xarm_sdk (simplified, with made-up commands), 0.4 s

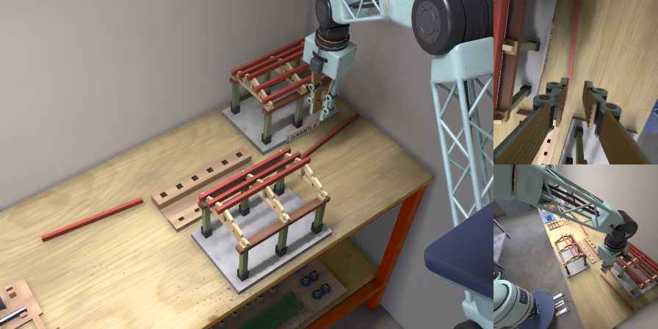R 815 -228 188, -1 1 -100, -99 -13 1, 26. Base. Camera -61 730 1379, 52 -41 -75, -60 -80 3
arm.set_servo_cartesian([814.5, -227.7, 188.1, 179.6, 0.8, -82.6])
arm.set_gripper_position(124)
base.move(0.0, 0.0, 0.0)

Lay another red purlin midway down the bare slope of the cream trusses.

arm.set_servo_cartesian([835.4, -277.6, 101.9, 179.9, -0.3, -81.8])
arm.set_gripper_position(127)
base.move(0.1, 0.0, 0.0)
